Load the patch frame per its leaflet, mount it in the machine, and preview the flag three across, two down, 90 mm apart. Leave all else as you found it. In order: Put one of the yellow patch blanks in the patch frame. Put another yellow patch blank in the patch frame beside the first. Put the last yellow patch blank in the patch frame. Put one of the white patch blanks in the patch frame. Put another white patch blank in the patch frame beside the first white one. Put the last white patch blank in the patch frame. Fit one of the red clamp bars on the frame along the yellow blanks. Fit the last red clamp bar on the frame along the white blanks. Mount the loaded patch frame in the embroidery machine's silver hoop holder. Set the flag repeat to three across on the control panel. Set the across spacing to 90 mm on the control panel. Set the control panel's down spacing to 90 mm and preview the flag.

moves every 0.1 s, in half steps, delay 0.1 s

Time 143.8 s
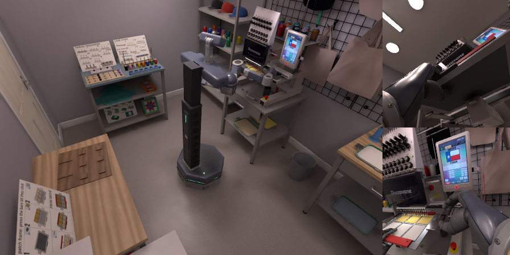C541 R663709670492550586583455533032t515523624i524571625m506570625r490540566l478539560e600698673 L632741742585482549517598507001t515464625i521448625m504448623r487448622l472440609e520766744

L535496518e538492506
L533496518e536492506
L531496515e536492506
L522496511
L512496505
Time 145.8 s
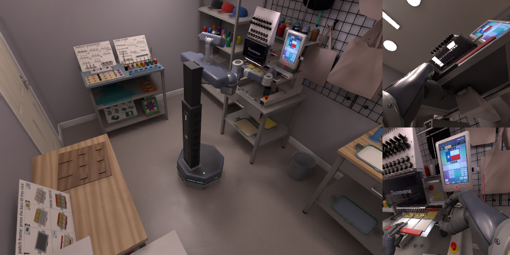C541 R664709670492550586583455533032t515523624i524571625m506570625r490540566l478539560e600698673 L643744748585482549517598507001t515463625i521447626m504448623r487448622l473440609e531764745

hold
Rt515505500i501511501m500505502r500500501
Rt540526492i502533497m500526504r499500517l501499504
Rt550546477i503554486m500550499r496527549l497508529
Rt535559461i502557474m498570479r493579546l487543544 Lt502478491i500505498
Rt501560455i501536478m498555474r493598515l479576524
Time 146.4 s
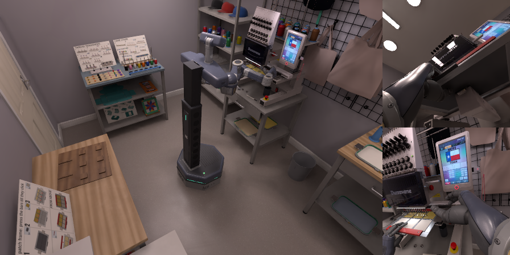C541 R663709670492550586583455533042t563555611i526615619m506609628r488550604l480541579e600698673 L643744748585482549517598507001t515463625i521447626m504448623r487448622l473440609e530764745

Rt489538471i500517485r496576483l484570499
Rt490514489i500503497m499505496r500524488l494533489
Rt495500503i500496504m500492508r501503497l499509494
Rt496492511i501488511m500447523r502472515l500495504
Rt488486516i502477517m501402499r505423507l507462511
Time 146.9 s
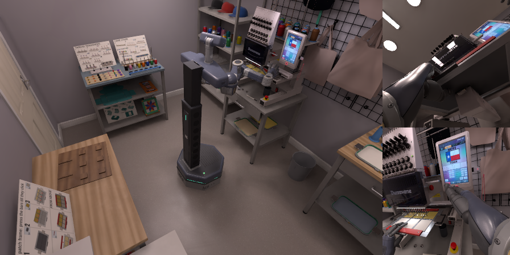C541 R663709670492550586583455533021t558599579i527635606m504634619r484631610l459614594e600698673 L643744748585482549517598507000t515463625i522448625m504448623r487448622l473440609e530764745

Rt479481515i502480513m501405456r506405467l516427490
Rt478485509m500445441r505433441l517434460
Rt487492503i500491504r502477451l515467452
Rt494496501i500494503m500499488r501499481l506495472
Rt499498500m500500494l500500491
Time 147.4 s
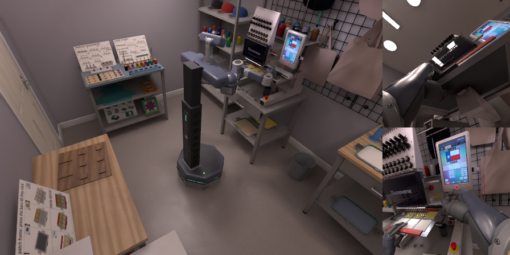C541 R663709670492550586583455533000t534580594i529613620m505539570r490536563l478537560e600698673 L643744748585482549517598507000t515463625i522448625m504448623r487448622l473440609e530764745

Rt499498500m500501495r500501496l500501497 L496498498500500500500t502484494i499503499m500504498r501503499
Rm500501496 Lt501494499i500501500m500501500r500501500
Rt500499500 L498498498t500501500i500499500m500499500r500499500l500499500
Rl500500499 Lt500502500i500498500m500498500r500498500l500497500
Lt500503500i500497500m500496500r500496500l500497500
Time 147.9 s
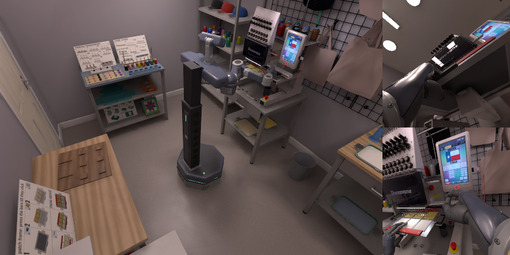C541 R663709670492550586583455533000t533578594i529610621m505540564r490538559l478538555e600698673 L643744748585482549517598507003t515465625i521446626m504447624r487446622l473439609e530764745

Lt500504500i500496500m500496500r500496500l500496500
Lt500510500i500487500m500487501r500486500l500490500
Lt500512499i500484500m500485501r500488499l500486500
Lm500487501l500491500
Lr500493500
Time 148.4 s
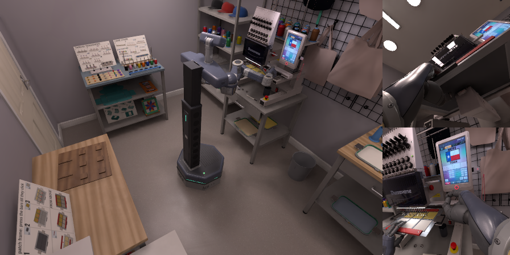C541 R663709670492550586583455533000t533578594i529610621m505540564r490537559l478538554e600698673 L643744748585482549517598507029t515476625i521431626m504432625r487433622l473426609e530764745

hold
hold
L498498496
L492496494
L482496489
